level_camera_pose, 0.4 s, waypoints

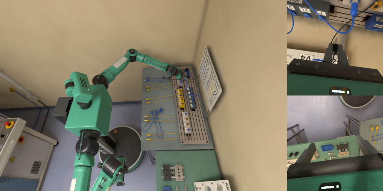R -229 925 98, 0 100 0, 0 0 100, 110. L 278 1136 929, 77 64 -1, 2 0 100, 14. Base. Camera 1298, -10 83 55, 99 12 0
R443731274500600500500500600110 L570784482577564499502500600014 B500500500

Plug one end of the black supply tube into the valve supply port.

L578795470577563499502500600000 B500499500
